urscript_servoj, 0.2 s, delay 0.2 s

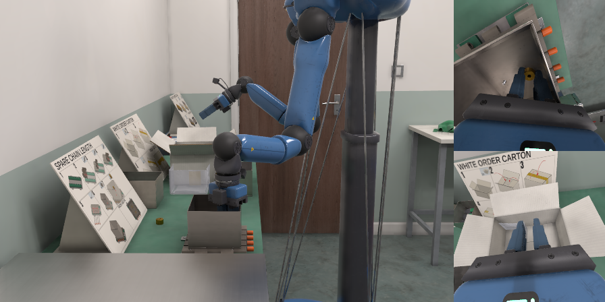R joints 22 -12 137 24 -75 156, 485 -287 266, 82 9 -57, 11 -99 0, 19. L joints 51 10 92 0 -102 5, 346 539 61, 0 0 -100, -82 57 0, 22. Torso joints 791. Base. Camera 293 1748 512, 4 -98 -19, -100 -4 -1
servoj([0.3899, -0.2147, 2.3937, 0.4221, -1.3005, 2.7164]) # right
rq_move(203) # right
servoj([0.8815, 0.1794, 1.6013, -0.0014, -1.7819, 0.0844]) # left
rq_move(196) # left
set_torso([0.791])
set_base([0.000, 0.000, 0.0000])

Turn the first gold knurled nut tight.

servoj([0.3901, -0.2133, 2.3917, 0.4223, -1.3005, 2.7163]) # right
servoj([0.8832, 0.1838, 1.5979, 0.0051, -1.7859, -0.7976]) # left
rq_move(254) # left
set_base([0.000, 0.000, -0.0004])
